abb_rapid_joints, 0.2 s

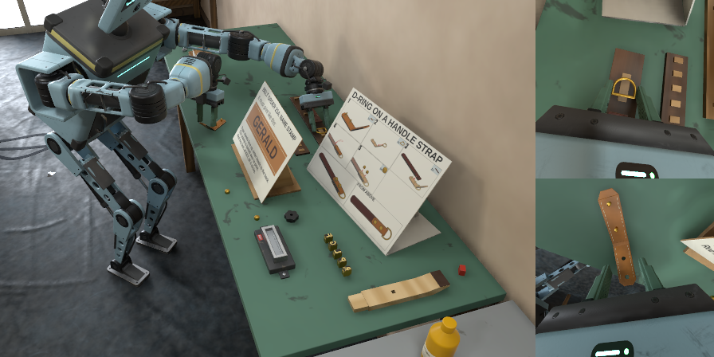R joints 124 -1 -91 93 -86 99 9, 414 57 52, -1 -17 -99, 100 -8 0, 48. L joints 114 24 -82 37 -73 58 -44, 782 231 30, 42 -46 -79, -74 -67 0, 41. Torso joints 338. Base. Camera 1265 -1156 967, -35 70 -63, 89 45 0
T_ROB_R: MoveAbsJ [124.2,-1.1,-91.1,92.9,-86.4,98.5,8.5], vmax, fine, tool0;
T_ROB_R: g_MoveTo 48.0;
T_ROB_L: MoveAbsJ [114.1,24.2,-81.6,36.5,-72.9,57.5,-44.1], vmax, fine, tool0;
T_ROB_L: g_MoveTo 41.2;
Set_torso [337.7];
Set_base [0.0,0.0,0.0];

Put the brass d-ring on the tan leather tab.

T_ROB_R: MoveAbsJ [124.8,-0.9,-90.5,93.0,-85.7,99.1,8.5], vmax, fine, tool0;
T_ROB_L: MoveAbsJ [115.2,24.6,-81.7,37.4,-73.1,58.3,-43.0], vmax, fine, tool0;
T_ROB_L: g_MoveTo 31.2;
